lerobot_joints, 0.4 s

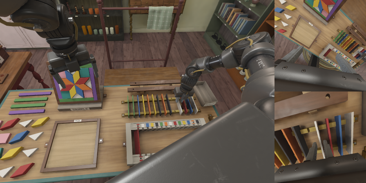R joints 72 59 -123 83 -40 -3 -42, 434 -490 62, 0 0 -100, -38 -92 0, 22. L joints 134 -11 -137 93 -33 39 -163, 529 26 430, 0 0 -100, 0 -100 0, 110. Torso joints 912. Camera 140 2 804, 52 -30 -80, -46 -89 3
{"right_j1.pos": 72.3, "right_j2.pos": 58.5, "right_j3.pos": -123.3, "right_j4.pos": 83.1, "right_j5.pos": -39.6, "right_j6.pos": -3.1, "right_j7.pos": -41.8, "right_grip.pos": 20, "left_j1.pos": 133.6, "left_j2.pos": -11.3, "left_j3.pos": -137.2, "left_j4.pos": 93.2, "left_j5.pos": -32.6, "left_j6.pos": 39.5, "left_j7.pos": -163.5, "left_grip.pos": 100, "t1.pos": 911.7}

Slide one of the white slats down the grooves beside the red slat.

{"right_j1.pos": 69.5, "right_j2.pos": 57.3, "right_j3.pos": -123.2, "right_j4.pos": 81.3, "right_j5.pos": -37.2, "right_j6.pos": -3.4, "right_j7.pos": -42.1, "right_grip.pos": 20, "left_j1.pos": 133.6, "left_j2.pos": -11.3, "left_j3.pos": -137.1, "left_j4.pos": 93.3, "left_j5.pos": -32.6, "left_j6.pos": 39.4, "left_j7.pos": -163.4, "left_grip.pos": 100, "t1.pos": 911.8}
